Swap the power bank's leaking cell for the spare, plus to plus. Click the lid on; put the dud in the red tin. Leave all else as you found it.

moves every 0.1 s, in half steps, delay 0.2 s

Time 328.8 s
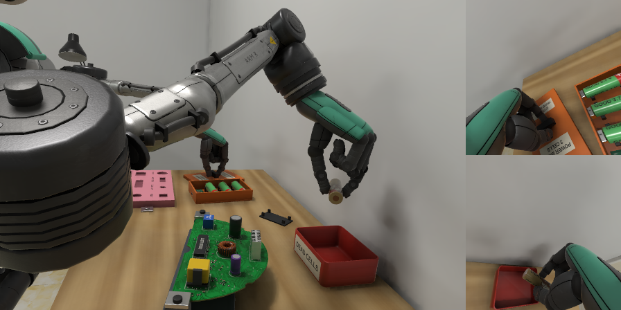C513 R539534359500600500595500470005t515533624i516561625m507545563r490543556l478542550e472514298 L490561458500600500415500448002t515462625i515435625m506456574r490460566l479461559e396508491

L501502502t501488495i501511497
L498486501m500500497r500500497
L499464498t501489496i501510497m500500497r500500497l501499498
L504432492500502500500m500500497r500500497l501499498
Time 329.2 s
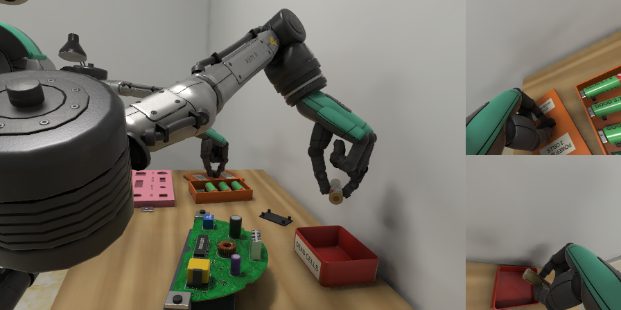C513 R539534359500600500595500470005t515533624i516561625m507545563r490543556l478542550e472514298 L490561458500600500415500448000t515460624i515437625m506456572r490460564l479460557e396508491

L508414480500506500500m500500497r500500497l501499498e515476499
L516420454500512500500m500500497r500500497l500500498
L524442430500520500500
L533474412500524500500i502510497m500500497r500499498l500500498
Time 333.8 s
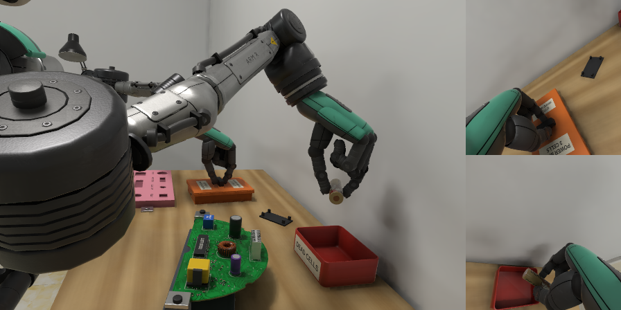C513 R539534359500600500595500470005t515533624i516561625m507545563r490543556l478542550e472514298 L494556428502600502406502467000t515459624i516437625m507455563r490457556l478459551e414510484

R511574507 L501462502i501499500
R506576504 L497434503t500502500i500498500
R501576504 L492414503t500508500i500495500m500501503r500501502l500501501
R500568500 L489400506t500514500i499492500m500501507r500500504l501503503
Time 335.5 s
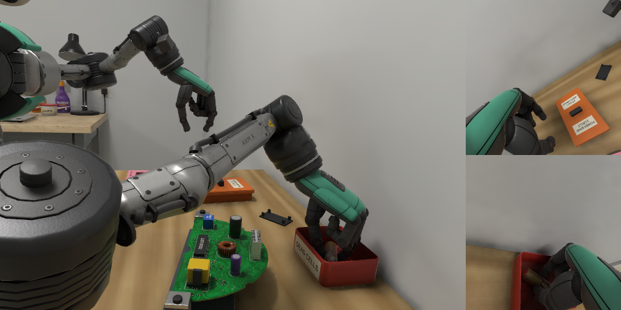C513 R542561361500600500596500471005t515533624i516561625m507545563r490543556l478542550e470525298 L480527436500600500406500467017t514475624i515430625m507456574r490460566l479461559e402500490

Rt500499500i500501500
Rt500499500
Rt500498500i500502500
Rt500498500i500502500
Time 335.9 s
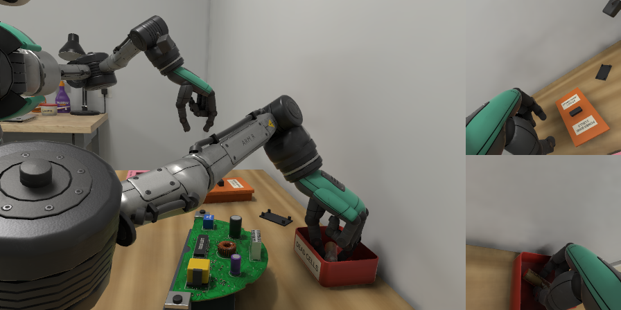C513 R542561361500600500596500471007t515532624i516563625m507545563r490543556l478542550e470525298 L480527436500600500406500467017t514475624i515430625m507456574r490460566l479461559e402500490

Rt500494500i500506500m500500502r500499501l500499501
Rt500494500m500501504r500499502l501497503
Rt500495500i499504500m500498507r500498506l500499504
Rm499498508r500499504l500499503
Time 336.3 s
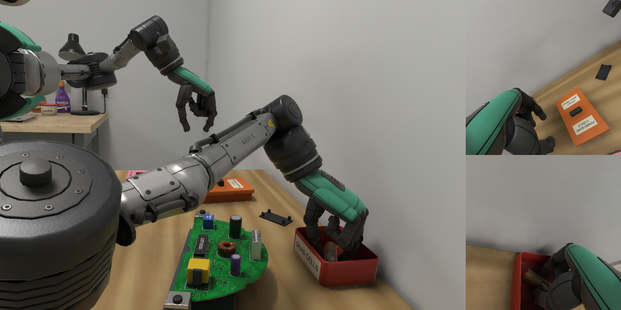C513 R542561361500600500596500471013t515527624i516567625m507545564r490543556l478541551e470525298 L480527436500600500406500467017t514475624i515430625m507456574r490460566l479461559e402500490

R500496500i500501500m499499506r500499507l501499505
R500478500i500501500m500500502r500499505l501499504
R500454500m500500502r500499503l501500504
R496424499r500500502
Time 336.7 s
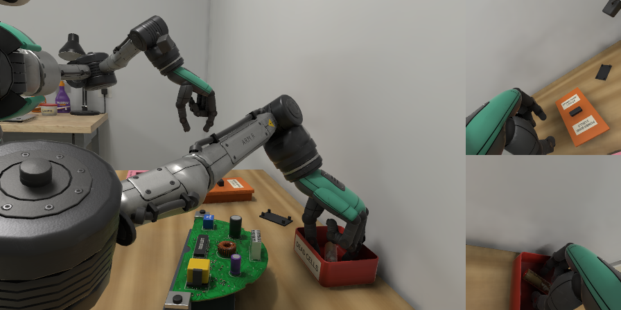C513 R542561361500600500596500471017t515524624i515570625m506543572r490541563l479539557e470525298 L480527436500600500406500467017t514475624i515430625m507456574r490460566l479461559e402500490

R490402497r500500501l500500501
R480392496
R470394493498500501500e509454495
R468414492
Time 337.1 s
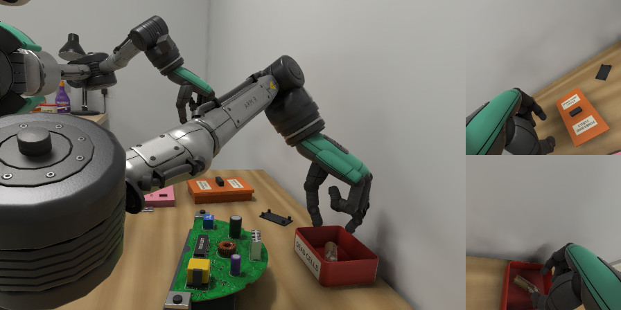C513 R541545361500600500596500471018t515524624i515571625m506543574r490540566l479539559e471520298 L480527436500600500406500467017t514475624i515430625m507456574r490460566l479461559e402500490

R472436493
R482466498
hold
hold
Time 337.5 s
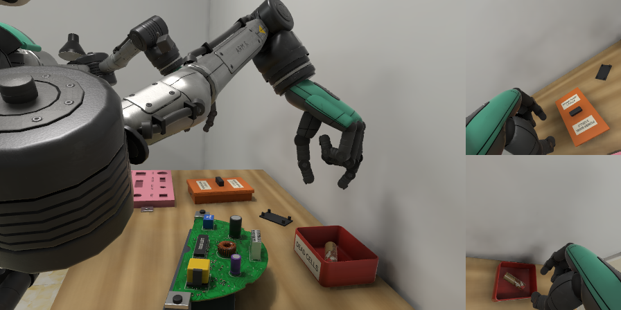C513 R535529359500600500596500471018t515524624i515571625m506543574r490540566l479539559e472513297 L480527436500600500406500467017t514475624i515430625m507456574r490460566l479461559e402500490

hold
R500498500
hold
hold
R500498500
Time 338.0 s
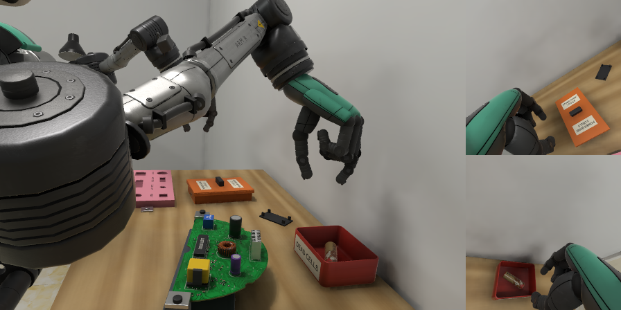C513 R534529359500600500596500471018t515524624i515571625m506543574r490540566l479539559e472512297 L480527436500600500406500467017t514475624i515430625m507456574r490460566l479461559e402500490

hold
hold
hold
hold
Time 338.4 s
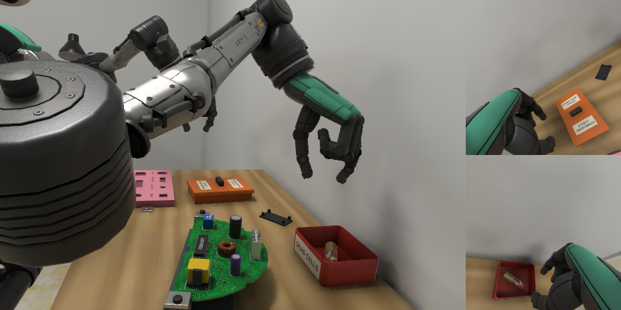C513 R535528359500600500596500471018t515524624i515571625m506543574r490540566l479539559e472512297 L480527436500600500406500467017t514475624i515430625m507456574r490460566l479461559e402500490

hold
hold
hold
hold
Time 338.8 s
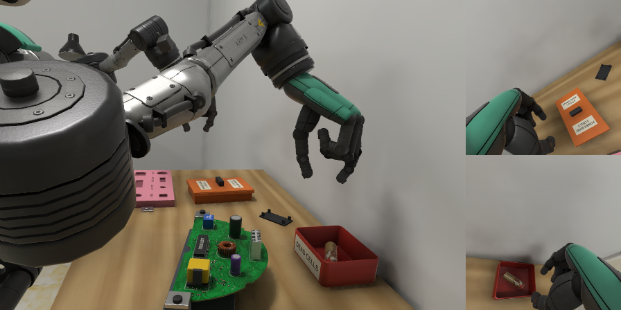C513 R534528359500600500596500471018t515524624i515571625m506543574r490540566l479539559e472512297 L480527436500600500406500467017t514475624i515430625m507456574r490460566l479461559e402500490

done
